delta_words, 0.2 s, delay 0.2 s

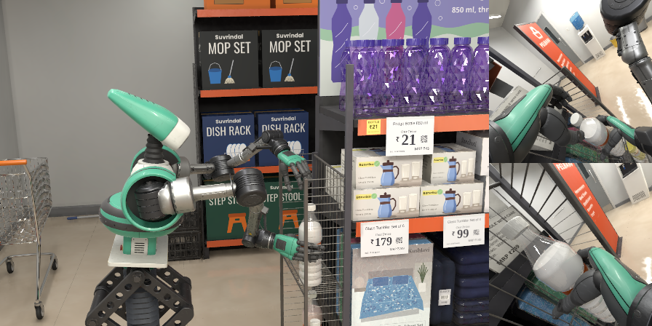R 224 686 1807, 90 21 38, 39 1 -92, 96, tips 16 -15 122, 21 107 124, 4 104 126, -12 104 122, -27 102 104. L 165 482 1820, 19 95 -23, -43 30 85, 66, tips 17 -7 124, 20 -89 125, 4 -87 125, -12 -85 122, -28 -89 109. Camera 832, -1 21 98, 100 2 0

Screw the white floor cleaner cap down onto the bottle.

R left 31 up 3 near 5 tipnear 1 cw 9 tipleft 4t500503501i500499501m500501500r500501500l500501499 L left 37 up 10 away 8 tipnear 6 ccw 10 open 4t499503500i501500500m500497500r500495500l500497499
